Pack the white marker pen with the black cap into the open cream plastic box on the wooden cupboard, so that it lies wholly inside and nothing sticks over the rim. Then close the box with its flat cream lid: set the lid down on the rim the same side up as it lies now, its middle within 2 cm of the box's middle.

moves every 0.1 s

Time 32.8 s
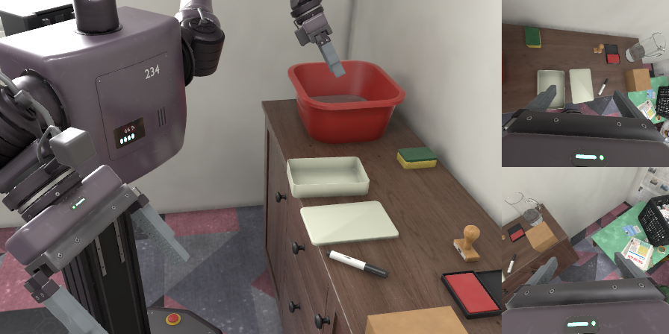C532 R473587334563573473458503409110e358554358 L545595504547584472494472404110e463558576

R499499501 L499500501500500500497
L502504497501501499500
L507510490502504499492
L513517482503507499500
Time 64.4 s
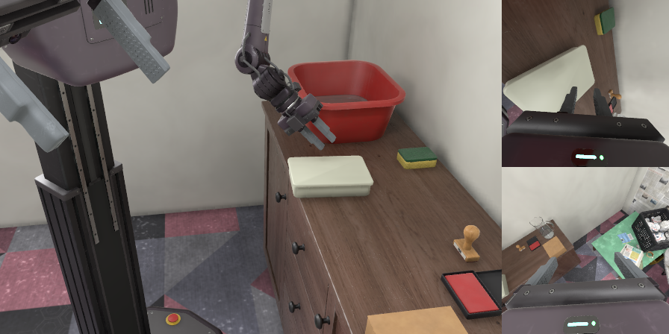C532 R473535334562573473458503409110e358502358 L546651526570568481561428468038e507535568

L473478509500500499529
L474480509
L476484508500500499512
L481487506
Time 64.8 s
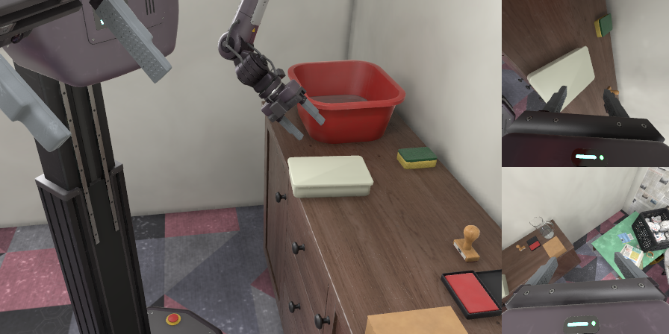C532 R473534334563573473458503409110e358502358 L535643529571568481561428468070e515531563

L487490503
hold
L499499501
hold
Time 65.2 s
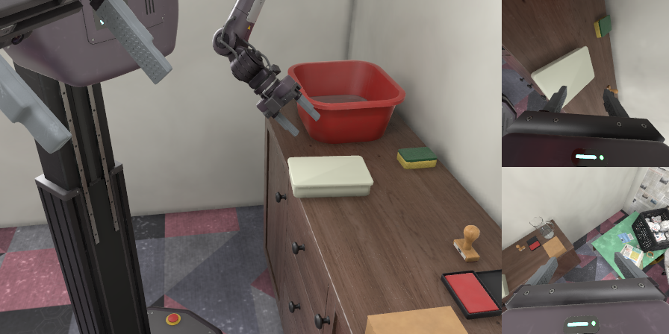C532 R473535334562573473458503409110e358502358 L534641529571568481561427468070e516530562

hold
hold
hold
L498500500
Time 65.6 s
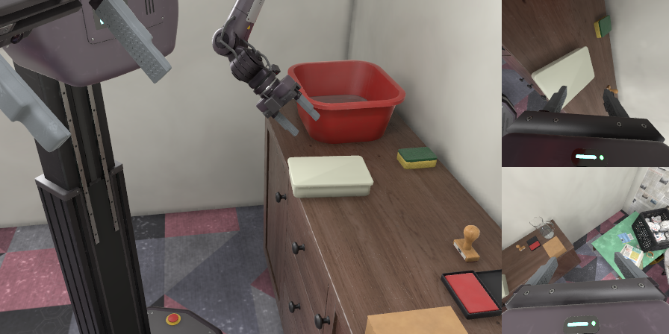C532 R473535334562573473458503409110e358502358 L533641530571568481561427468070e516530562

hold
hold
hold
hold
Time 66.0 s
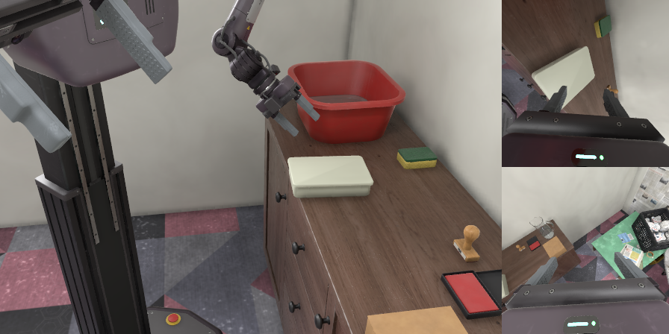C532 R473535334562573473458503409110e358502358 L533641530571568481561427468070e515531563

hold
hold
hold
hold
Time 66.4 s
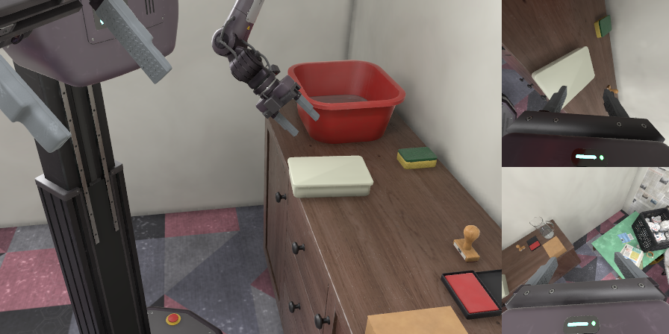C532 R473535334562573473458503409110e358502358 L533641530571568481561427468070e515531563

done
